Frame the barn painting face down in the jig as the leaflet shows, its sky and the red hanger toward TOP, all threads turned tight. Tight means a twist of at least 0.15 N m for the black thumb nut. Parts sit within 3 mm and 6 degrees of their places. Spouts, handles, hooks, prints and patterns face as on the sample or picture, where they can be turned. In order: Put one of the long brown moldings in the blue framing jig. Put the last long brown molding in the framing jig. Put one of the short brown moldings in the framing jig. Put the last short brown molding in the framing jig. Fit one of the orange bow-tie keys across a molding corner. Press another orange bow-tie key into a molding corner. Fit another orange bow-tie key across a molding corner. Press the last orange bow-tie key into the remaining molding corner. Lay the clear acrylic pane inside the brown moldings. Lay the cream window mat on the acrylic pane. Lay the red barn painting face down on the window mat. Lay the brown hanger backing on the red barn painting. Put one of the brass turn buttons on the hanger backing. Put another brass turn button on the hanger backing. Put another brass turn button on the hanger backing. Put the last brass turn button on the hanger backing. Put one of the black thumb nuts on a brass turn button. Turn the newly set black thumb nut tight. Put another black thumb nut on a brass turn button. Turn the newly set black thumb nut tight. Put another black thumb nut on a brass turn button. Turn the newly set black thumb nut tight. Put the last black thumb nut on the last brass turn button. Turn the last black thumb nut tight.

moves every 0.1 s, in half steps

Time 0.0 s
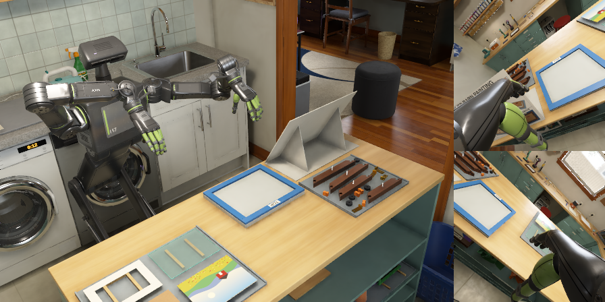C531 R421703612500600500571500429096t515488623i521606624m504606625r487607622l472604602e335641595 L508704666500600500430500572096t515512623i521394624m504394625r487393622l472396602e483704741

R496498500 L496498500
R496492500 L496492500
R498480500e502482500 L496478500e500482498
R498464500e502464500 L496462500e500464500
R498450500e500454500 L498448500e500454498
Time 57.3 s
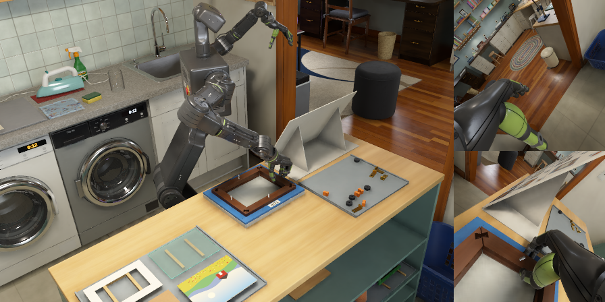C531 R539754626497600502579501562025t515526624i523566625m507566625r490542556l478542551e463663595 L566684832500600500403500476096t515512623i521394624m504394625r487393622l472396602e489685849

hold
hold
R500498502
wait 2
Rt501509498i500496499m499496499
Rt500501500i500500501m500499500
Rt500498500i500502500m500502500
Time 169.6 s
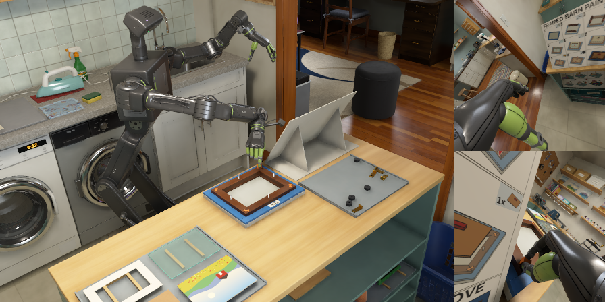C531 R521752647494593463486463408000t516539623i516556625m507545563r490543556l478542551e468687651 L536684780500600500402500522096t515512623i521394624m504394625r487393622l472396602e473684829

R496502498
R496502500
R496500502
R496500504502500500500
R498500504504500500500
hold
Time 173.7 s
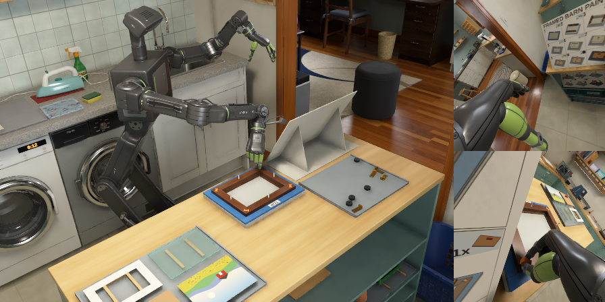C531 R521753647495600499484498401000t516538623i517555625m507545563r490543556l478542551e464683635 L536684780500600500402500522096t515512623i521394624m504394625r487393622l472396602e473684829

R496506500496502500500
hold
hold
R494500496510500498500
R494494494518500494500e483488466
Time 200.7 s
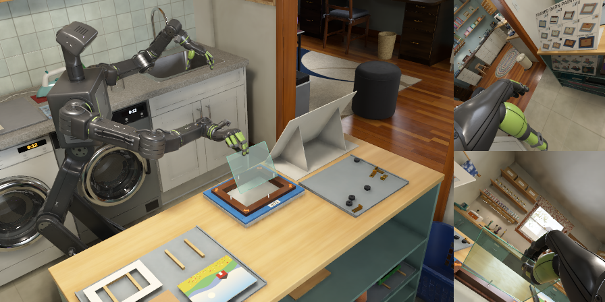C531 R506719615551562441546422458000t515537623i523550625m506550624r490543556l478542551e423693594 L460684763500600500400500496096t515512623i521394624m504394625r487393622l472396602e387684795

R496526494
hold
hold
R498498498
hold
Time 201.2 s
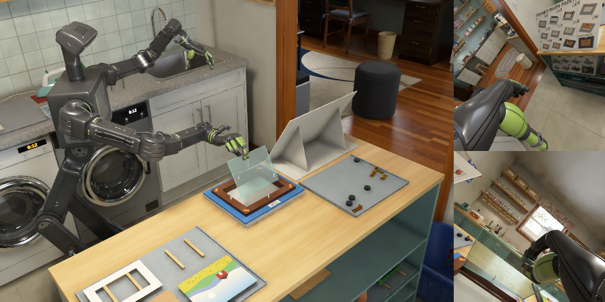C531 R506722615551562441546422458000t515537624i523550624m508549624r490543556l478542551e422695594 L460684763500600500400500496096t515512623i521394624m504394625r487393622l472396602e387684795

hold
hold
R496498496
hold
hold
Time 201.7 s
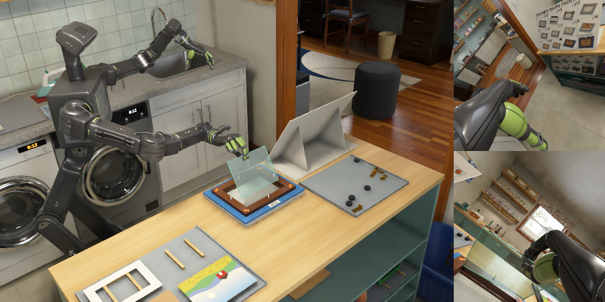C531 R505722615551562441546422458000t515537624i523550624m508549624r490543556l478542551e422695594 L460684763500600500400500496096t515512623i521394624m504394625r487393622l472396602e387684795

hold
R504500490502502500500
R510504486
R508508488504504502500
R504512494504504502500
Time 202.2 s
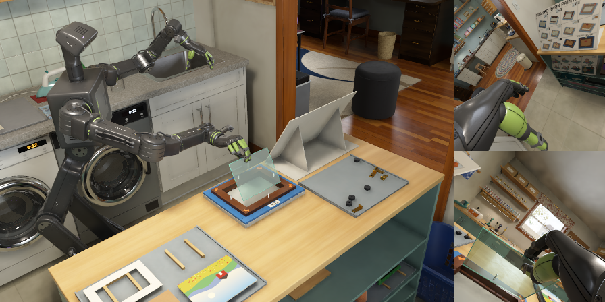C531 R507724613550564441546423456000t516537624i523550624m508549624r490543556l478542551e422695595 L460684763500600500400500496096t515512623i521394624m504394625r487393622l472396602e387684795

R502514496
R502514496
R504510496
R506506496
R504506492502500496500
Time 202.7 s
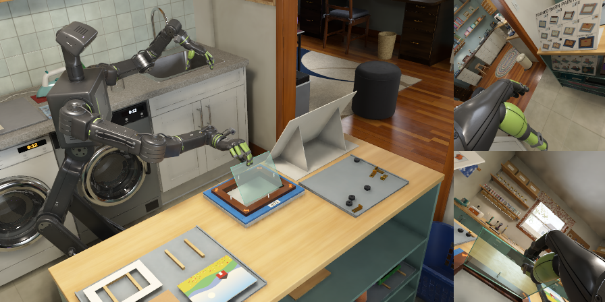C531 R509728612549564441546424454000t515537624i523550624m508549624r490543556l478542551e422697596 L460684763500600500400500496096t515512623i521394624m504394625r487393622l472396602e387684795

R498508486506500492500
R496510482
R500510484504500496500
R502508490t501512496m498492495e502500504
R500504492
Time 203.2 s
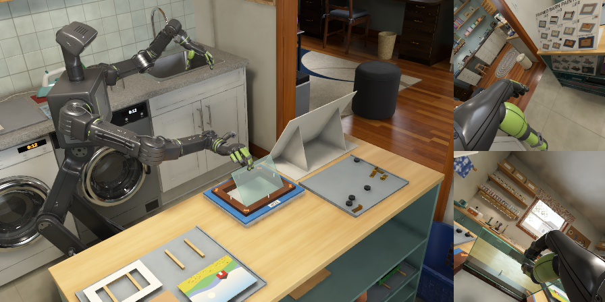C531 R510731609552564444543424452000t516537624i523550624m508549624r490543556l478542551e421699595 L460684763500600500400500496096t515512623i521394624m504394625r487393622l472396602e387684795

R500500496
hold
hold
hold
R492506504498502500500t500506498i499497498m498496497
R486514512t499500500i500499500m500499500
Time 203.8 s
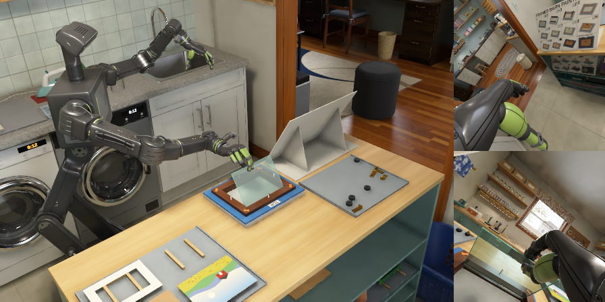C531 R509732610551564443542423452000t516536624i523550624m508549624r490543556l478542551e422699595 L460684763500600500400500496096t515512623i521394624m504394625r487393622l472396602e387684795

R482522518500504500500t500498500i500502500m501502500
R481526521t500496500i500504500m501504500
R481530521502504504500t500490500i501512500m502517500r500499502l500499501
R482532518506504506500t500487500i502514501m501516500r500497503l501498505
R484536516508504506500t500488500i500511501m499511501r500499505l500499503
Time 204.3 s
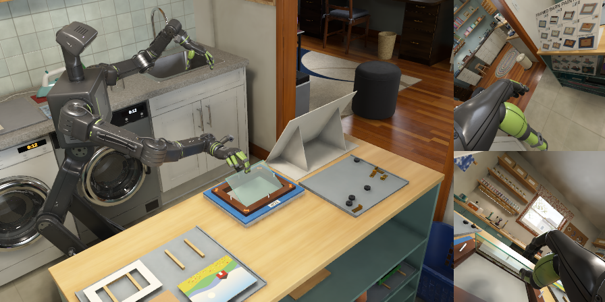C531 R505740615547567443543426448025t516524624i524563625m510565624r490541558l478540554e421703600 L460684763500600500400500496096t515512623i521394624m504394625r487393622l472396602e387684795

R486538514510504508500t499492500m498504501r500499503l501499505
R488542510512502510500t499496500m497501501r500501505l501499504
R490540508514502512500i500501500r500499505e498508512
R490528506516502512500t500501500r500499504l500499502
R492510506516502512500t500502500r500500502l500500502
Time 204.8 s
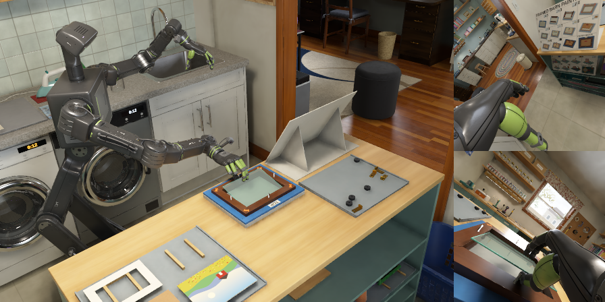C531 R502750619539578451548437439031t515521624i524567625m506567625r490540565l479539559e421707603 L460684763500600500400500496096t515512623i521394624m504394625r487393622l472396602e387684795

R490502506514500512500t500501501r500500501l500500501
R490496510512498510500
R488492510510500508500
R488494512508500506500
R486494516t499492501
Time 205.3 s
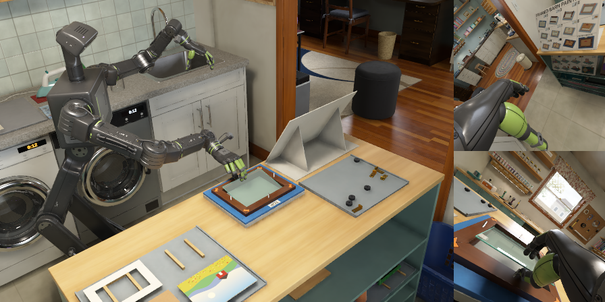C531 R500750621533584458552446434026t515526624i524567625m506567625r490540566l479539559e421706601 L460684763500600500400500496096t515512623i521394624m504394625r487393622l472396602e387684795

R486494514
R488490508504500502500t500494501
R492486504506500506500
R494472500512500510500t500499500
R496466500516500512500t500506499
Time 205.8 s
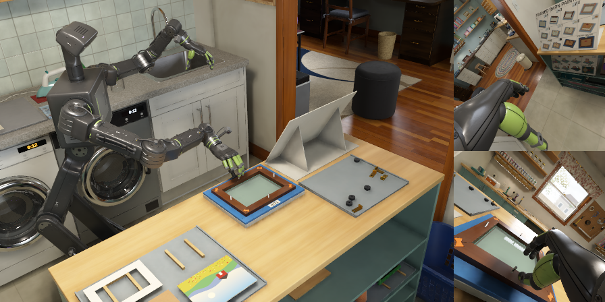C531 R497746624529589464555454431032t515520625i524567625m506567625r490540566l479539559e421705600 L460684763500600500400500496096t515512623i521394624m504394625r487393622l472396602e387684795

R498472498510500508500t500507499
hold
Rt500503500
hold
R496496496t500495500i500506500m500506500
R488484486502500500500
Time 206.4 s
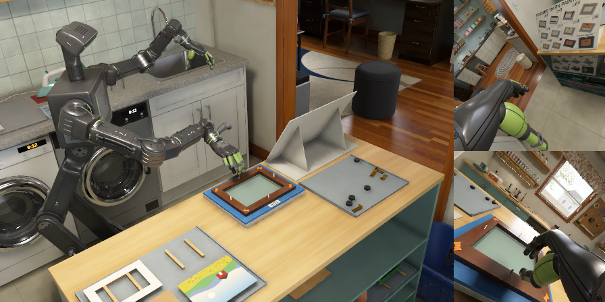C531 R497743624527590467556457429028t515526624i524568625m506568625r490540566l479539559e421703599 L460684763500600500400500496096t515512623i521394624m504394625r487393622l472396602e387684795

R473470471
R451468445504502502500e480484430
R430476422506500506500e463486405
R422482408506500506500e447490395
R417486404506500506500e437488398
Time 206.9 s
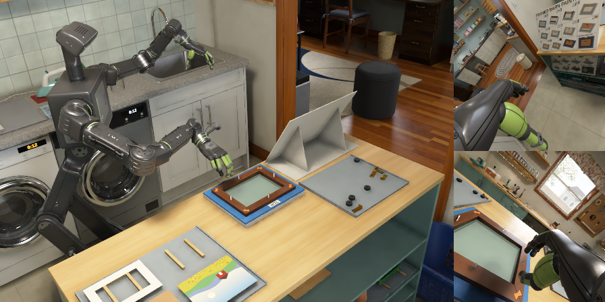C531 R484737609524592470557461428037t515521624i524573625m506573625r490540566l479539559e413700578 L460684763500600500400500496096t515512623i521394624m504394625r487393622l472396602e387684795

R415488404506502506500e429484402
R417488406504502504500e422480408
R417490406504500504500e414474414
R417490406506500506500e404468419
R415492406506502506500e398462427
